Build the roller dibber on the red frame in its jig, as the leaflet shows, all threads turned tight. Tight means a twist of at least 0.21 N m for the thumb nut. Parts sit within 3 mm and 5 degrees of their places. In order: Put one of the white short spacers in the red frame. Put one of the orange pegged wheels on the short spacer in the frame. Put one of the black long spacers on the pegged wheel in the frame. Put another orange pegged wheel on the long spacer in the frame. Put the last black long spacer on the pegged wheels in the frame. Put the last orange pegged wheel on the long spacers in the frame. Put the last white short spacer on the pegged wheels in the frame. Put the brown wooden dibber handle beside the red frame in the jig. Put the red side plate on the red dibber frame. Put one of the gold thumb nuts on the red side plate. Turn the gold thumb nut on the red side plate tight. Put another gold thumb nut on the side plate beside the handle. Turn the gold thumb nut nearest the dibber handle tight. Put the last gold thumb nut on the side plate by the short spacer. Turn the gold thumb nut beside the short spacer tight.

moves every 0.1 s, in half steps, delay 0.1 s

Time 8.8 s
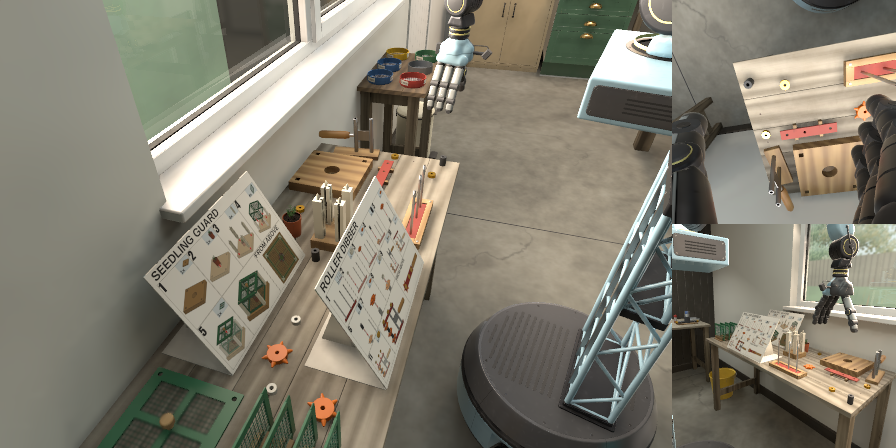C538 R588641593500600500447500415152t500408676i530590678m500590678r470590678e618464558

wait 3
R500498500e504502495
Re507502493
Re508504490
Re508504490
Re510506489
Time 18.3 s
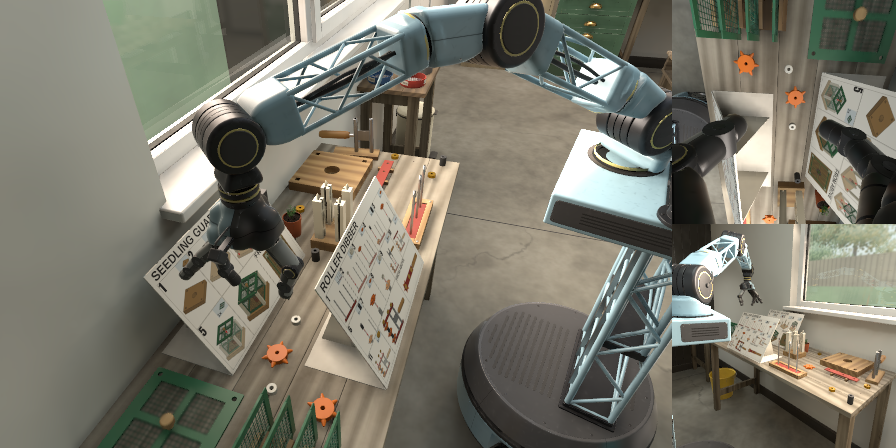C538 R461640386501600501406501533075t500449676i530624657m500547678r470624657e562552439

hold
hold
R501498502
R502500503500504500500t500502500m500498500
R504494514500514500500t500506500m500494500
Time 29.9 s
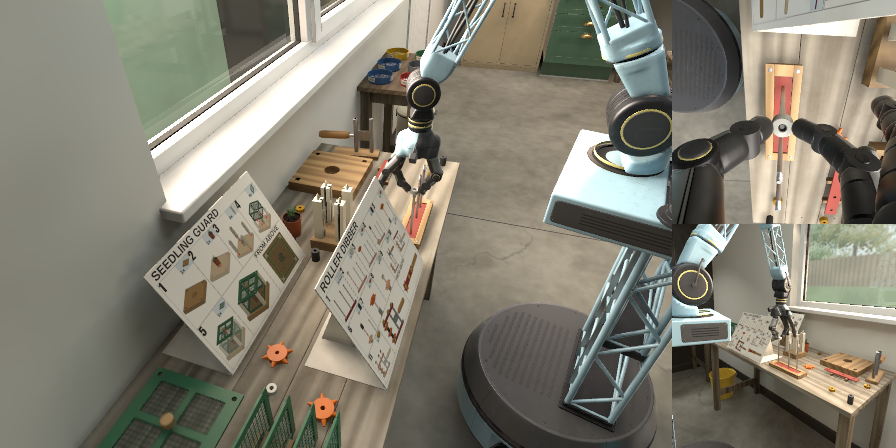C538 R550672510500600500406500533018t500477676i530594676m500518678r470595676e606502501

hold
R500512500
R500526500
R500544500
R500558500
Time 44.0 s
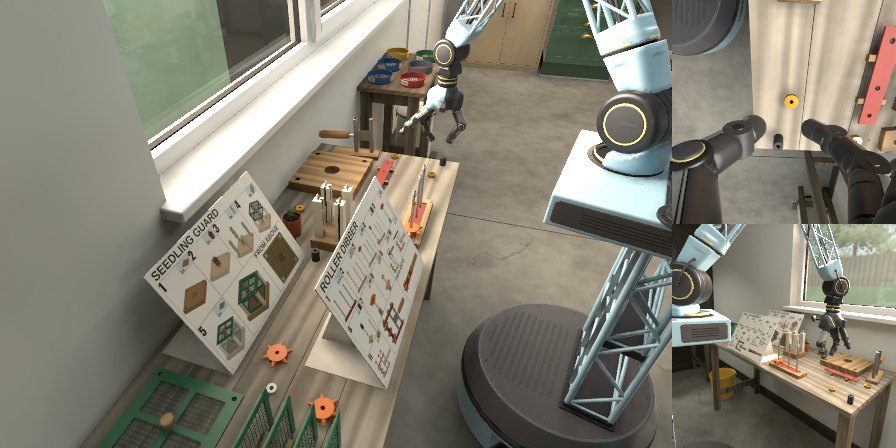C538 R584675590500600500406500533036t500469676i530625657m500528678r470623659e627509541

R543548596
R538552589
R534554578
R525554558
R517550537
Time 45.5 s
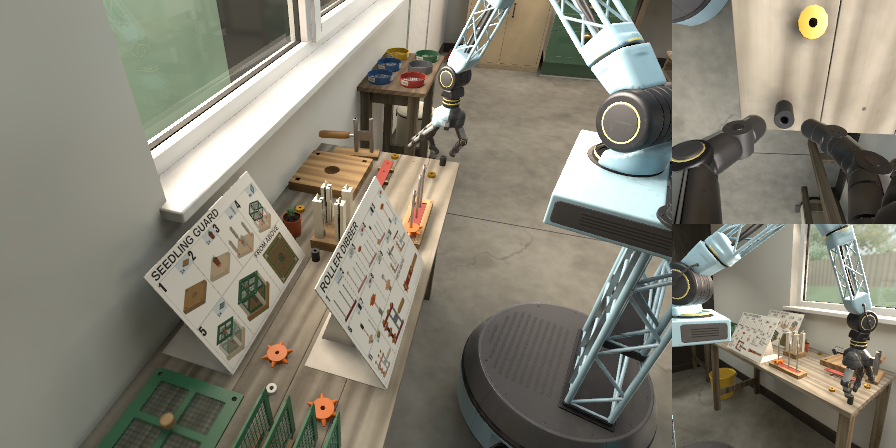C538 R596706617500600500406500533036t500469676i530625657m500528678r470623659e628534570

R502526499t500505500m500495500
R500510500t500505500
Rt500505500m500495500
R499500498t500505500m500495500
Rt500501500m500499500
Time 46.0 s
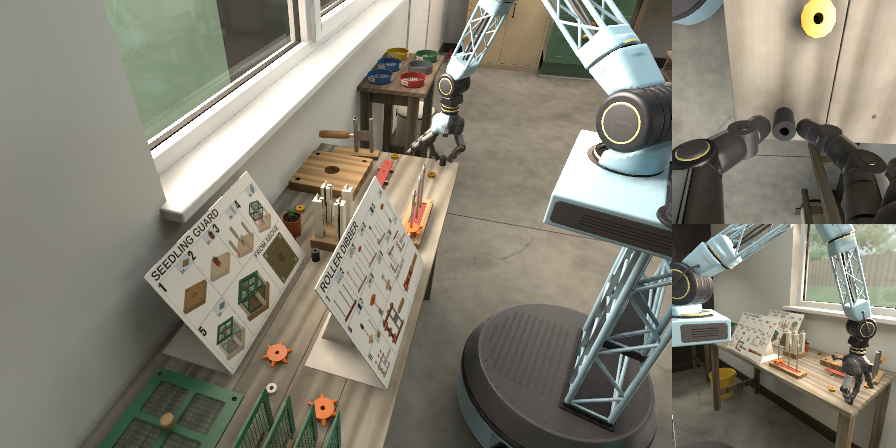C538 R596710617500600500406500533025t500475676i530625657m500522678r470622659e626538573

R500500500t500504499i500498502m500495498r500501499
Rt500507498i500493506m500489497r500498502
R500498500t500510497i500493506m500485495r500494505
R500494500i500492506r500492506
R500482500t500510497i500492506r500492506
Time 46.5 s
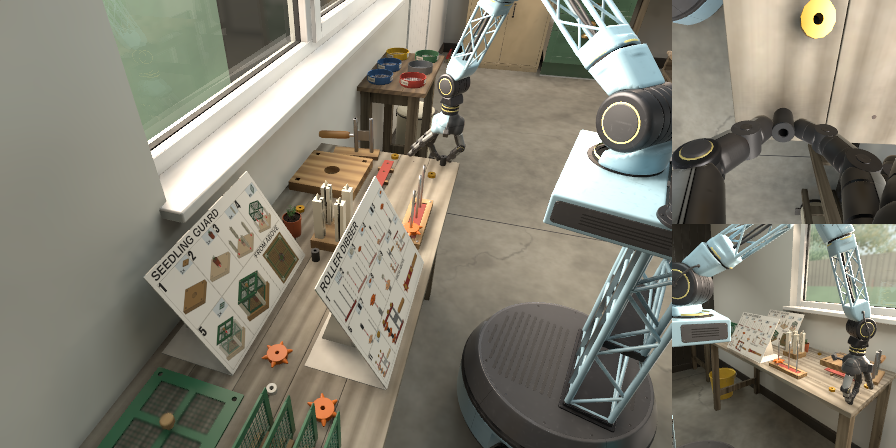C538 R596710617500600500406500533017t500478676i530619662m500518677r470617663e626538573

R499468498i500492506r500494504
R496454491i500492505
R493444481i500492505
R482436461i500492505m500486495r500503498
R474430441i500492505
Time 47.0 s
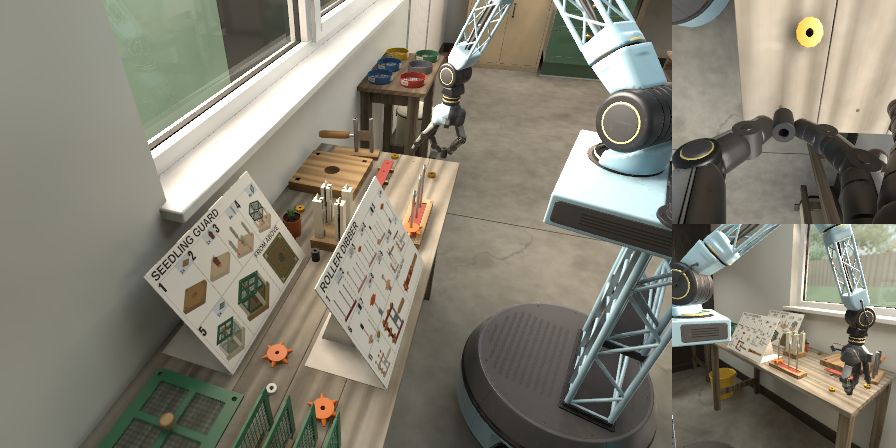C538 R595699615500600501406500533017t500478676i530606671m500519677r470604673e628531568

R466428424
R463430417
R460436412
R458440408
R458442406
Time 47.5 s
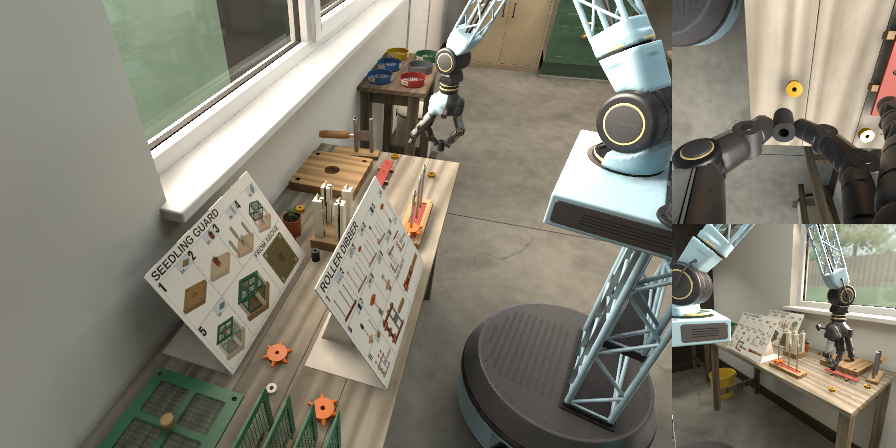C538 R587683595500600501406500533017t500478676i530599675m500519678r470605672e626515549

R458444406
R457446404
R457450404
R456452402
R455454403
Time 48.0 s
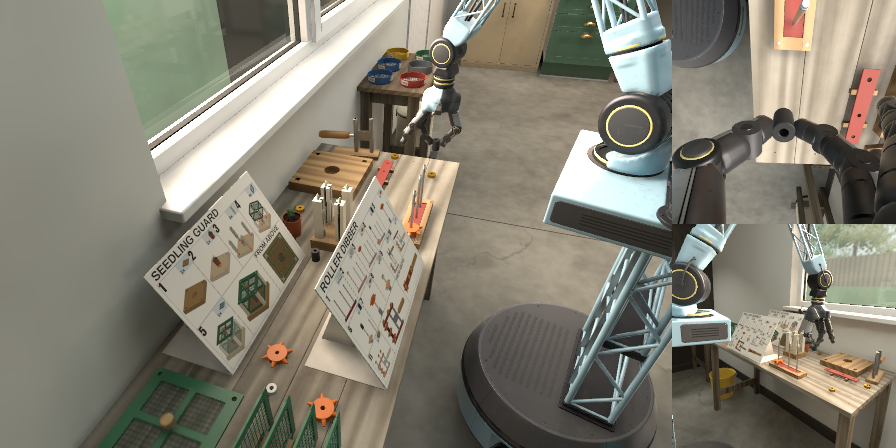C538 R575667567500600501406499534017t500478676i530599675m500519678r470605672e625502527

R455456400
R455458400
R456462398
R454464399
R453470397
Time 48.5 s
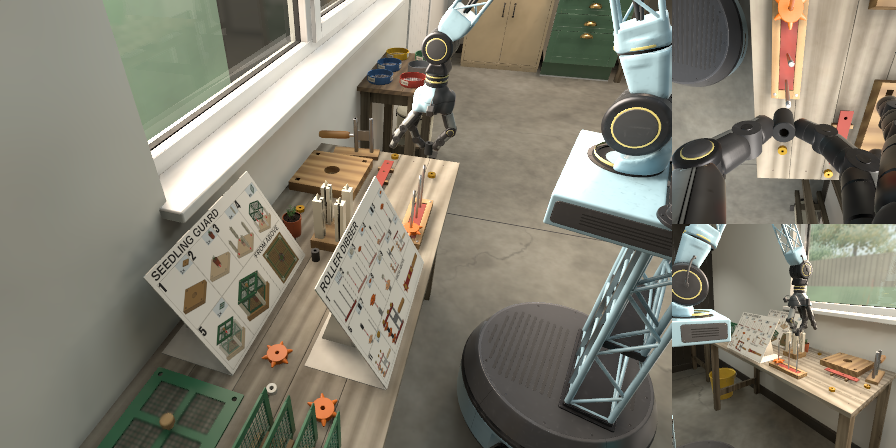C538 R563655540500600501406500534017t500478676i530599675m500519678r470605672e627495509

R453476397
R458488406
R465500420e486502485
R473514443
R484526468
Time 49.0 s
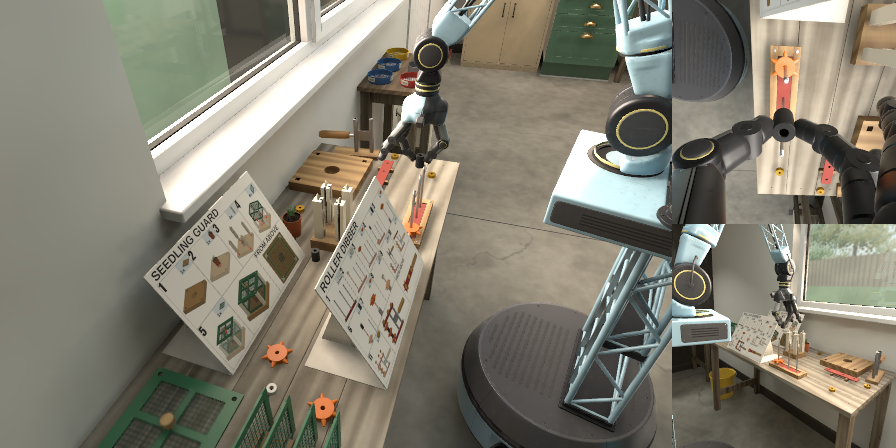C538 R553652515500600501406500534017t500478676i530599675m500519678r470606672e625493499

R492538484
R498542494
R500528500
hold
hold
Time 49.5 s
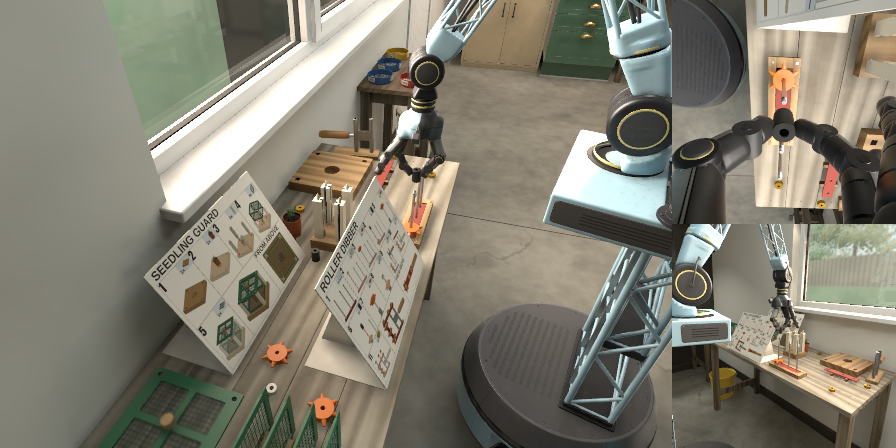C538 R551660512500600501406500534017t500478676i530599675m500519678r470606672e618497501

hold
hold
R498516494
R495532489
R495536492
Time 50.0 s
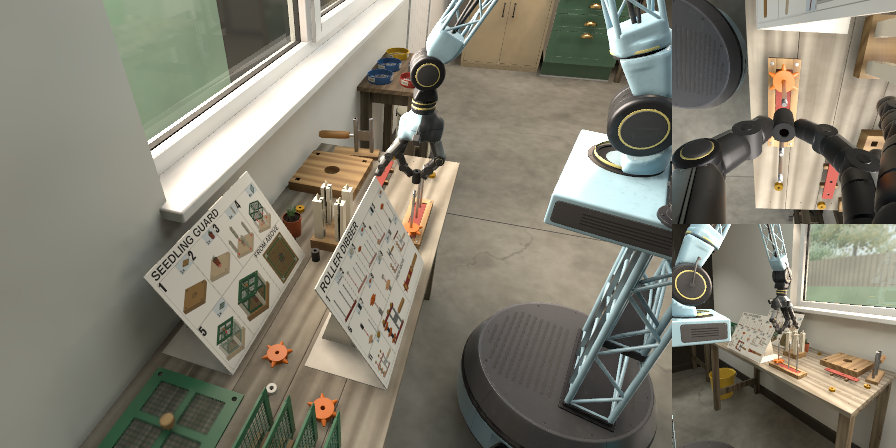C538 R551662511500600500406500534017t500478676i530599675m500519678r470606672e617497501

R498528497
R502522499
R500518500
R500510500
R500504500
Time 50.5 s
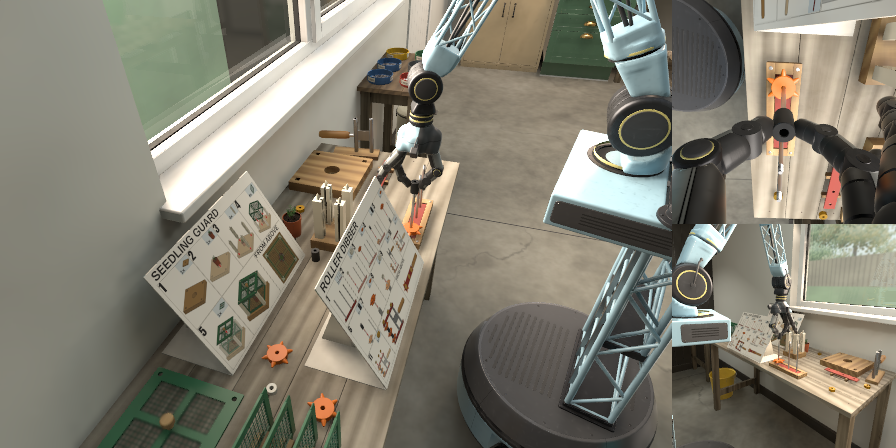C538 R550669510500600500406500534017t500478676i530599675m500519678r470606672e610501502

R500500500
hold
R500502500
R500512500
R500526500
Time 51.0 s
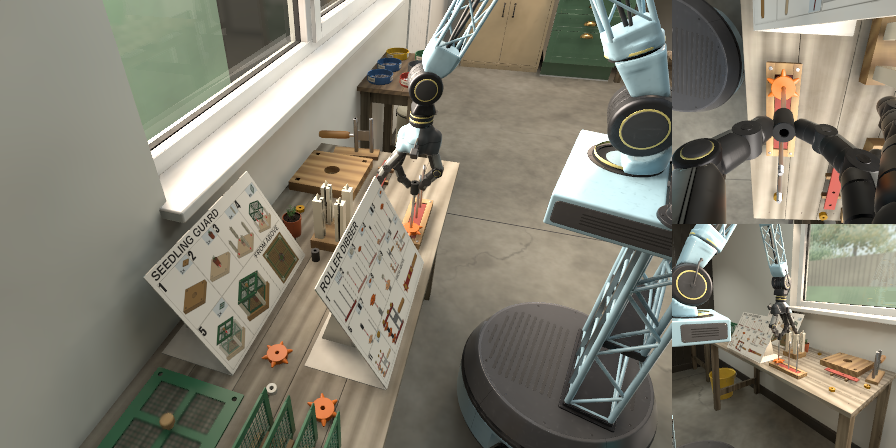C538 R550670510500600500406500534017t500478676i530599675m500519678r470606672e610501503

R500546500
R501562502
R501572502
R500574500
R500574500
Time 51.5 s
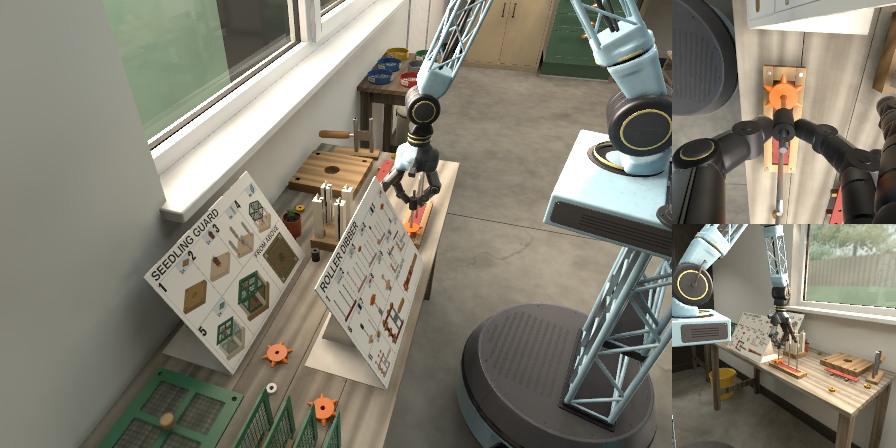C538 R550685510500600500406500533017t500478676i530599675m500519678r470606672e598508505

R500570500
R500554500
R502536499t500507498m500489497r500502499
R502520499t500502499m500496499r500501500
Rt500499500m500500499
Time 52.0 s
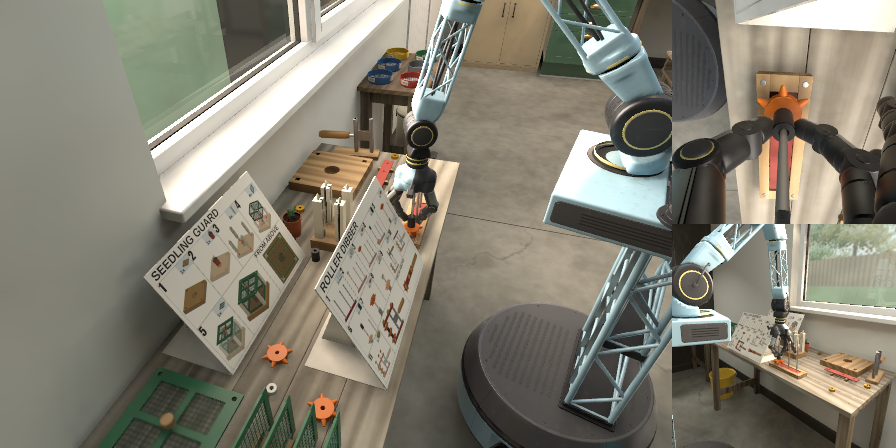C538 R550699510500600500406500533017t500478676i530599675m500519678r470607671e585519507

R501502502m500500499
Rt500499500m500501500
R500500500t500499500
Rt500497500m500503500
Rt500493500i500508495m500507500r500507496
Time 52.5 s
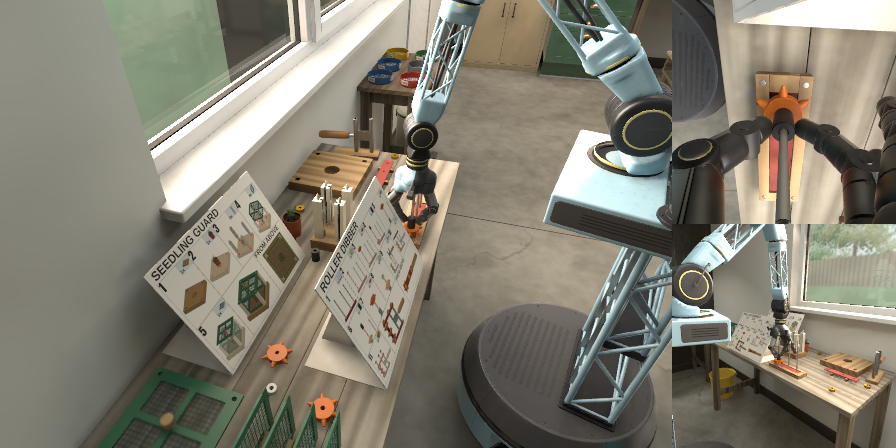C538 R550700510500600500406500533021t500476676i530599675m500521678r470605672e584520506

Ri500514491r500508495
Rt500496500i500515490r500513490
Rt500499500i500515489m500501500r500512490
R500480500t500497500i500512491m500503500
R500448500t500494500i500509493m500506500r500509492
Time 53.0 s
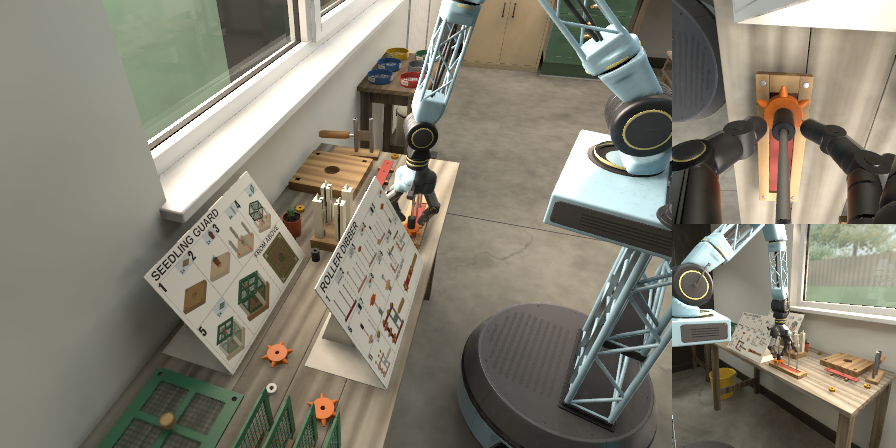C538 R550700510500600500406500533034t500470676i530618663m500527678r470616664e584520506

R501414502t500491500m500509500r500508493
R500392500t500490500m500510500
R500382500r500503497
R500380500r500505496
R500386500r500503497
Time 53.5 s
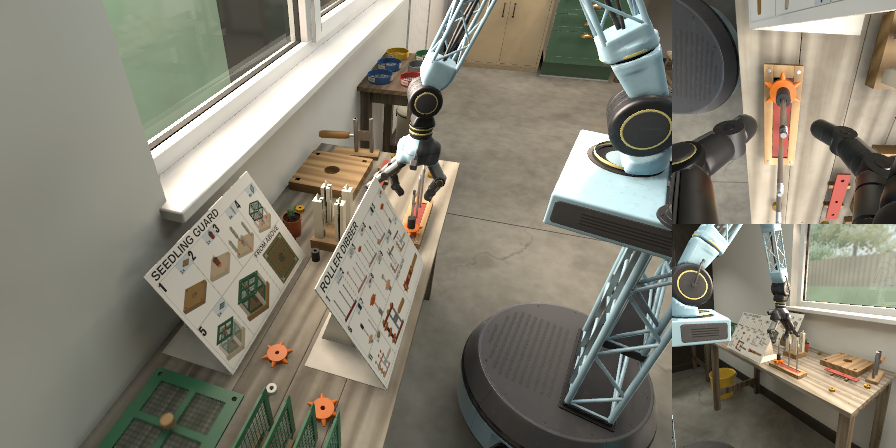C538 R550674511499600501406499534056t500459676i530625657m500539678r470619662e603505504

R497396499
R493416497499498498500r500505496
R486436497r500505496
R470452491499494498500
R454460484500490500500r500503497
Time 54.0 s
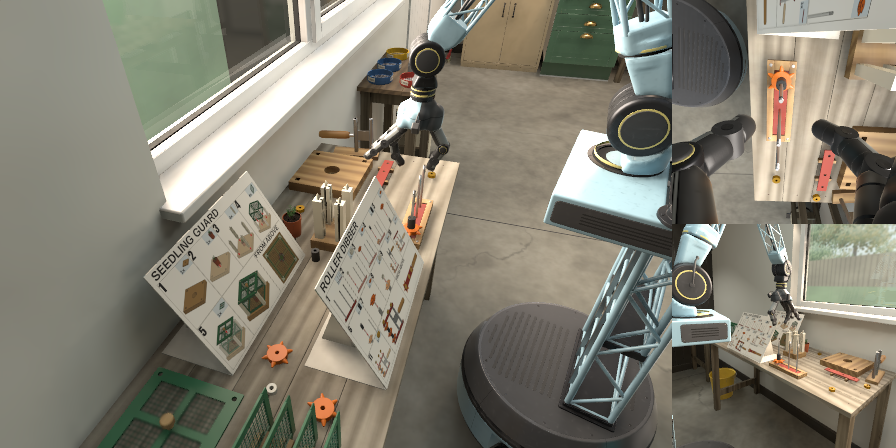C538 R549652510499600501406499533058t500458676i530625657m500540678r470621660e623494497

R437468476500484500500
R418472469501480502500
R402480463501478502500
R394486457503476501500
R393494452504474502500
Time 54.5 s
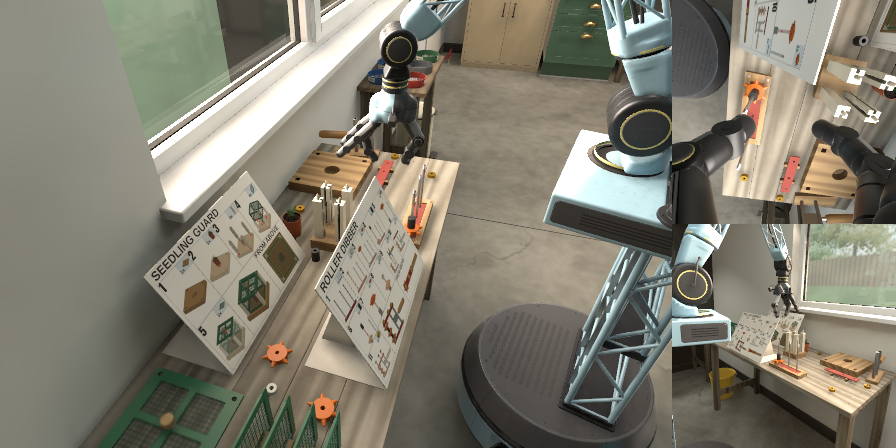C538 R528643502499600501401499516058t500458676i530625657m500540678r470624657e617496497

R394500447502472503500
R397506440502472503500e431540504
R400510436502472503500
R404514431502472503500
R409516425503470505500
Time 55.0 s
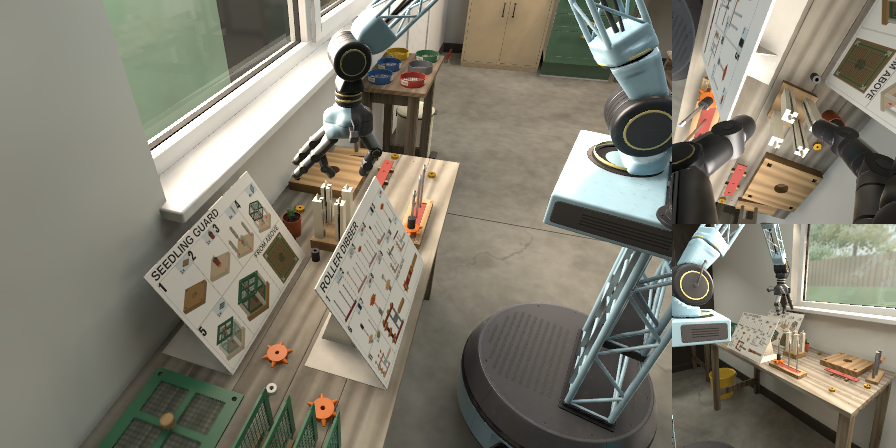C538 R500644486497600503401498490058t500458676i530625657m500540678r470624657e598507496

R415520419503470505500
R422522415502470503500
R428526411504472502500
R432528406505472504500
R439530401505472504500
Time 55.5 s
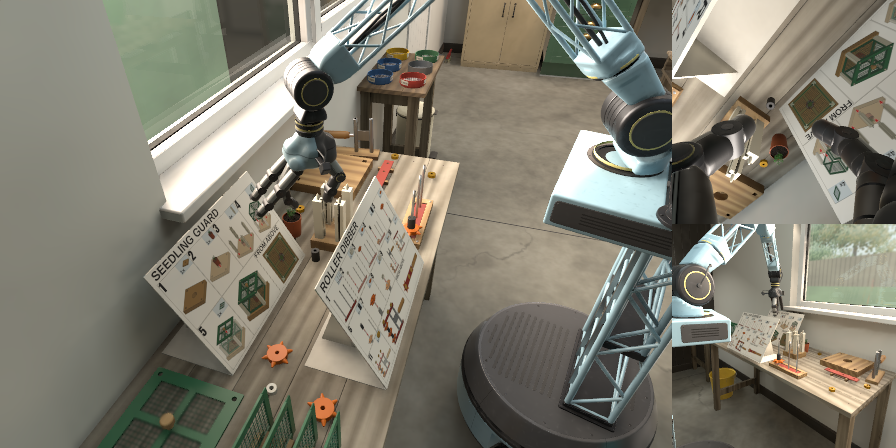C538 R479650463495600505407497464058t500458676i530625657m500540678r470624657e579520489

R447534399502470503500
R455536396502472503500
R459538396504472502500
R465542394504472502500
R470546394504474502500
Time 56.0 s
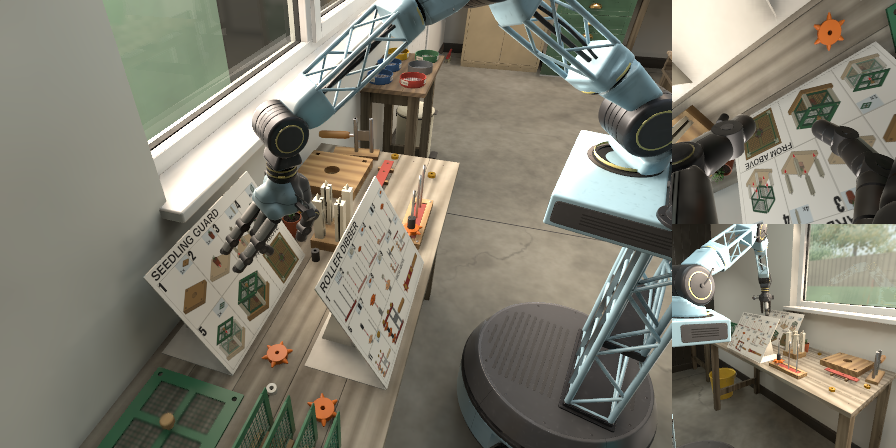C538 R466660435493599507420498440058t500458676i530625657m500540678r470624657e565535475

R477550394505476504500
R481554396505474504500
R486558407502476503500
R490558421501480502500
R494558442501484502500
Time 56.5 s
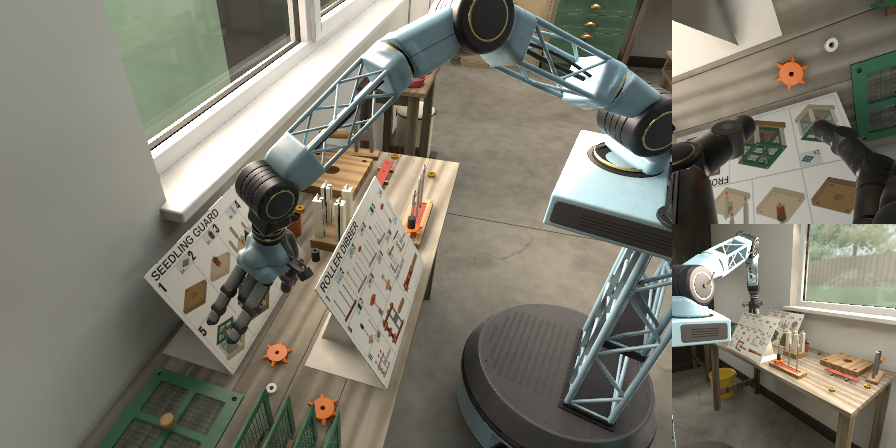C538 R461674408490599509436500424058t500458676i530625657m500540678r470624657e557552458

R497556462501488502500e483544478
R502556484501494502500e487534491
R502554503
R505560516499498503500
R506568525
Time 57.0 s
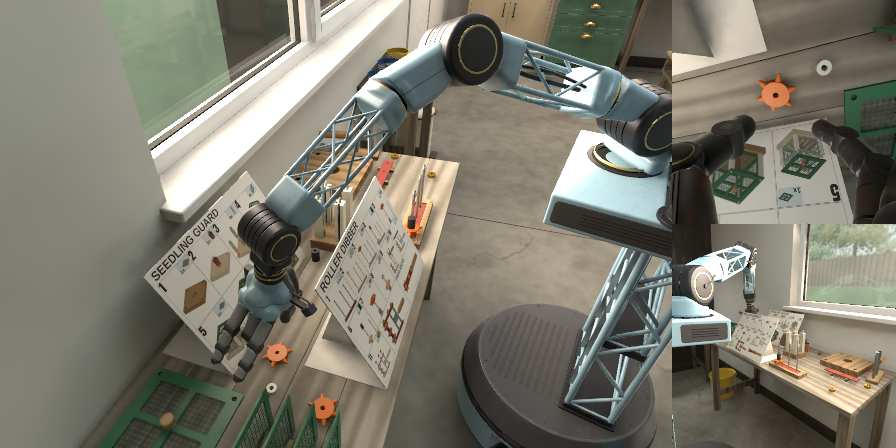C538 R460689402489599509441501419058t500458676i530625657m500540678r470624657e552564452

R505568526
R500552514
R499530506
R501512502
hold
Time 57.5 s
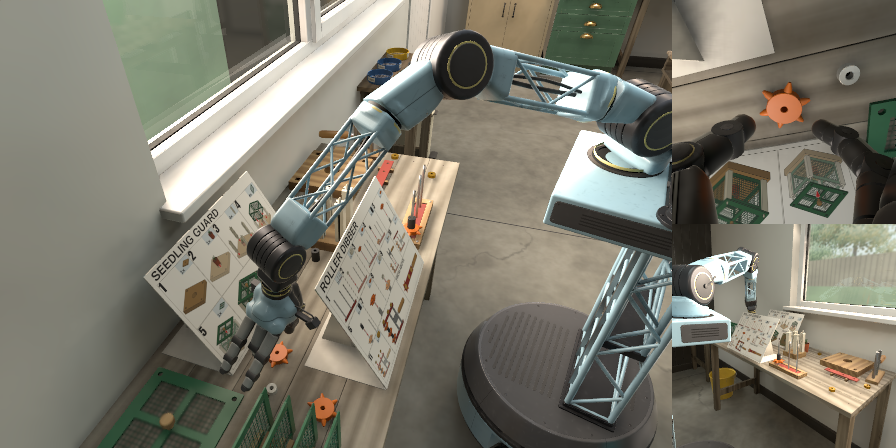C538 R461703406488599509442500419058t500458676i530624657m500540678r470624657e550570453

hold
R500502500
R496522500500504500500
R494544502500506500500
R495552503
R496542505500502500500t500502500m500498500
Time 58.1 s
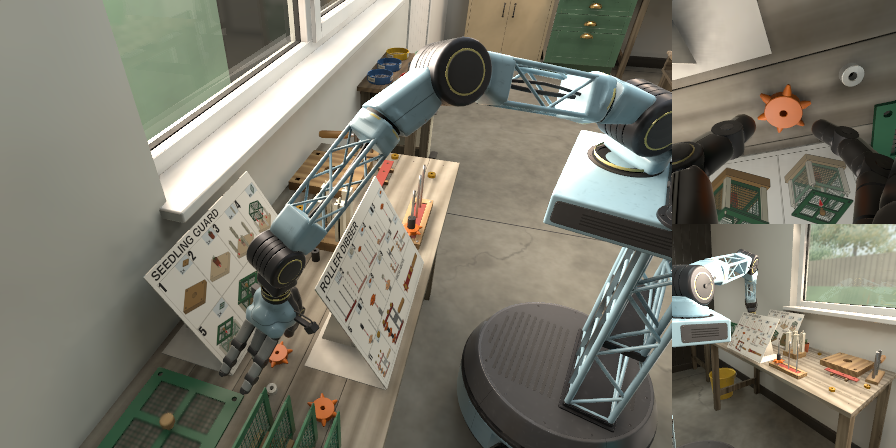C538 R460708406489599509440500420058t500458676i530624657m500540678r470624657e549574451

R498524504t500505500m500495500
R498510501t500505500
Rt500505500m500495500
Rt500505500m500495500
Rt500502500m500498500
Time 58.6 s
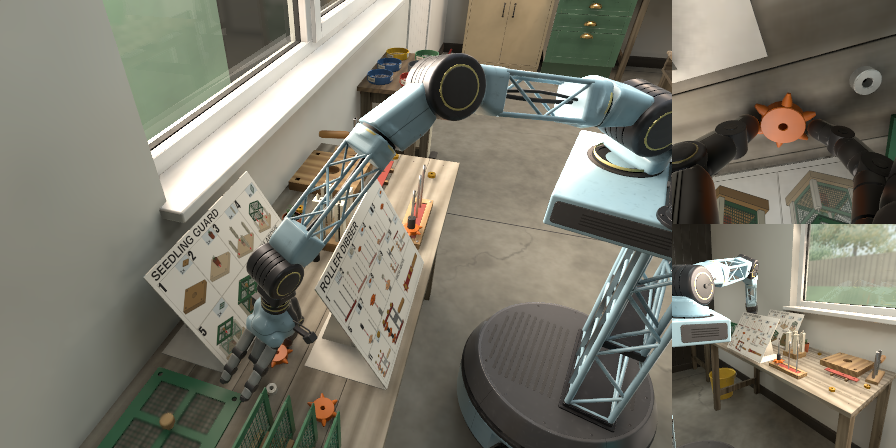C538 R459714406489599509439501421049t500463676i530624657m500535678r470624657e548579451

Rt500506499i500499501m500493499r500497502
Rt500501500i500500499m500499500r500501500
Rt500505499i500499501m500493499r500499501
Rt500509498i500496503m500487497r500495504
R503494501t500511497i500493505m500485496r500493506
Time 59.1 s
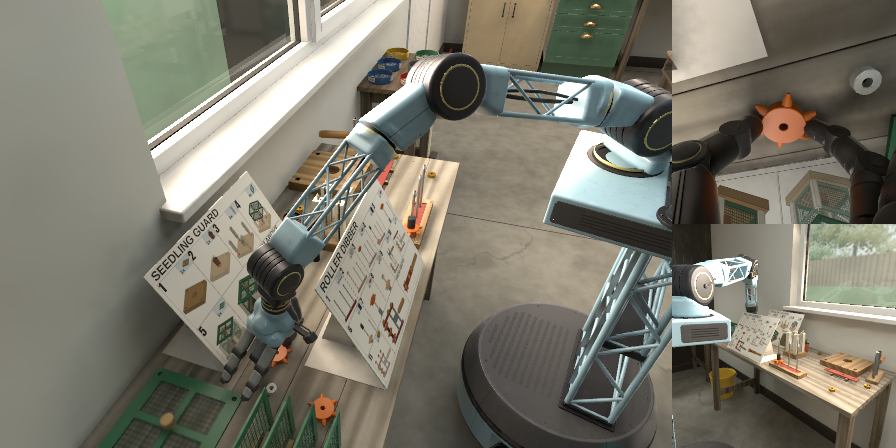C538 R459714406489599509439500421042t500466676i530622660m500531678r470624657e548579451

R502482499t500508498i500492506m500489497r500492506
R501470497i500492506m500491498r500492506
R500458493t500505499i500492505m500493498r500492505
R499446484t500504499i500492505m500495499r500492505
R497426473t500503499m500496499r500493504
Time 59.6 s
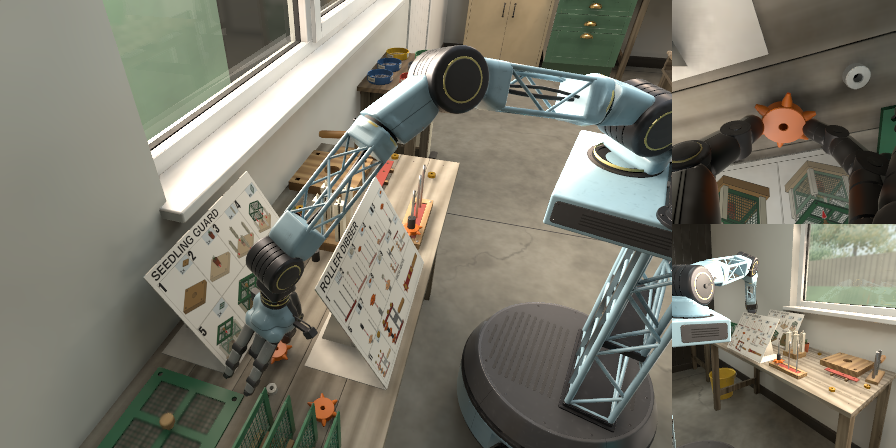C538 R459708406488599509439500421040t500467676i530611668m500530678r470612667e549575451

R493408467i500500501m500497499r500499501
R492404465i500504498r500503498
R492414469i500504497m500495499r500504498
R499428484499504498500t500505499m500491498r500501500e511472502
R506436501499506498500t500506499i500497501m500490498r500494504e510466512
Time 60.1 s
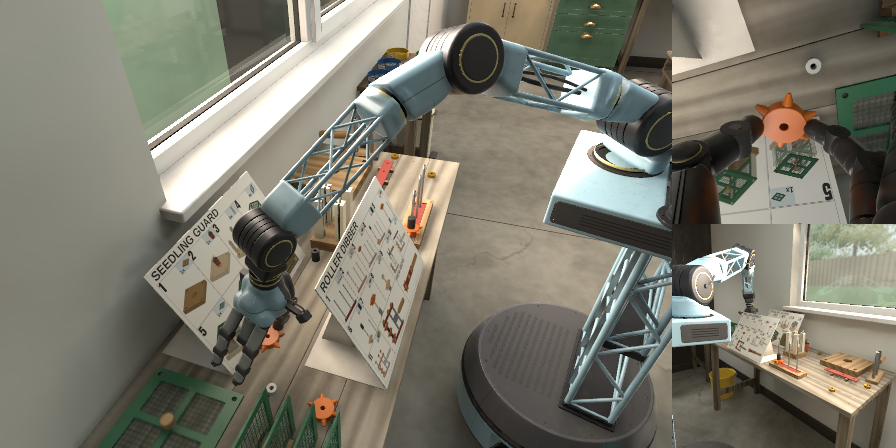C538 R458686398488599509439500421041t500467676i530610669m500531678r470610668e553566448

R515438524500510500500i500492505r500492505e516452521
R524436537500514500500i500492505m500492498r500493504
R534434557499518498500t500505499i500493504m500494498r500495502
R539434572499520498500t500503500i500499500m500495499r500499500
R544438583499524498500i500504497m500496499r500505497
